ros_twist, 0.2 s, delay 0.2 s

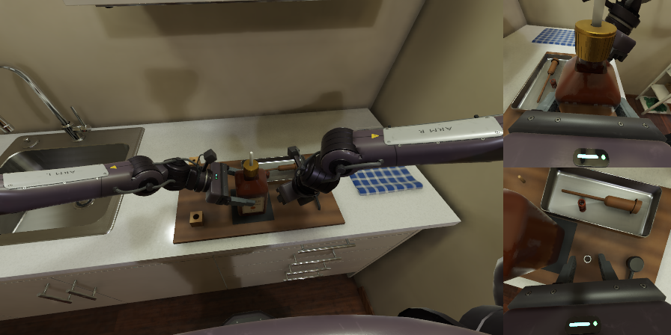R 467 -163 63, 36 13 -92, 34 -94 0, 42. L 479 -42 104, 0 -89 -45, -100 0 0, 88. Base. Camera 133 -9 610, 64 -8 -76, -12 -99 0

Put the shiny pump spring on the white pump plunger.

right_twist: {linear: {x: -0.001, y: -0.003, z: -0.034}, angular: {x: -0.02, y: 0.02, z: 0.00}}
right_gripper: {position: 0.010}
left_twist: {linear: {x: 0.000, y: 0.000, z: 0.000}, angular: {x: 0.00, y: 0.00, z: 0.00}}
left_gripper: {position: 0.076}
cmd_vel: {linear: {x: 0.000, y: 0.000}, angular: {z: 0.00}}
